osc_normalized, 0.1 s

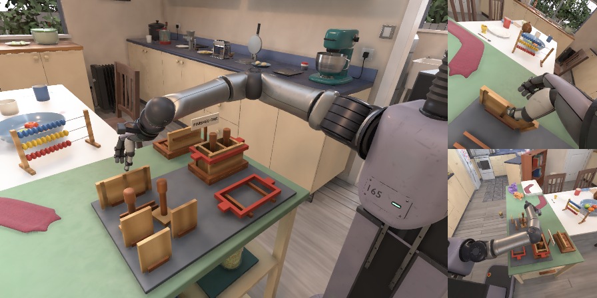R 541 -466 127, 35 11 -93, 22 -97 -3, 38, tips 13 14 105, 18 65 105, 3 65 106, -11 65 102. Base. Camera 601 182 514, -44 -76 -48, -88 48 5

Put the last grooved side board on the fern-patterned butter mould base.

[0.000, 0.000, -0.006, 0.000, 0.000, 0.000, 0.05, 0.000, 0.000, 0.000, 0.000, 0.000, 0.000, 0.000, 0.000, 0.000, 0.000, 0.000, 0.000, 0.000, 0.000, 0.000]
